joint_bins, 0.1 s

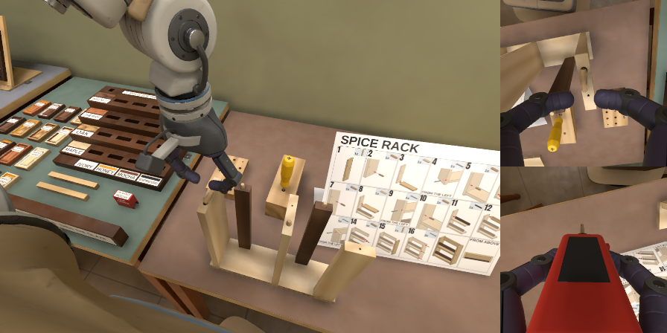R joints 127 39 -104 121 -84 28 80, 329 -262 294, 0 0 -100, 0 100 0, 34, tips 0 -27 145, 0 24 146. L joints 138 37 -105 140 -70 34 112, 255 227 305, 0 0 -100, -13 99 0, 17, tips 0 17 130, 0 -16 131. Torso joints 530. Base. Camera 87 40 617, 57 35 -74, 52 -86 0

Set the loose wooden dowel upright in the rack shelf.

128 128 128 128 128 128 128 39 128 128 128 128 128 128 123 127 127 131 130 121 135 32 128 127 128 128 130 127 128 128 128 128
